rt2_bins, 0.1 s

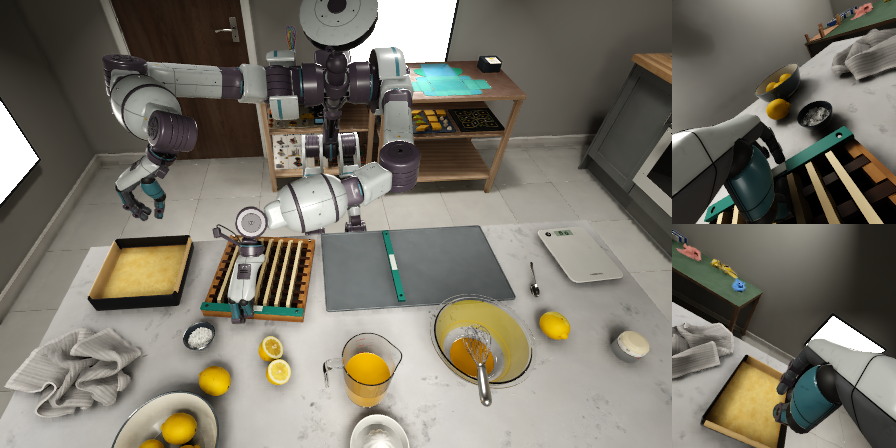R 650 -538 259, 1 0 -100, -11 -99 0, 15, tips 22 40 153, 30 75 154, 6 76 155. L 817 -318 26, 6 1 -100, -99 14 -6, 12, tips 24 -35 132, 28 -81 136, 9 -55 81. Base. Camera 1414 -140 913, -71 8 -70, 10 99 0

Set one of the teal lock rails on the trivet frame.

0 128 128 128 128 128 128 224 128 128 128 128 128 128 128 128 128 128 128 128 128 128 128 220 128 129 128 128 128 128 128 128 130 128 128 128
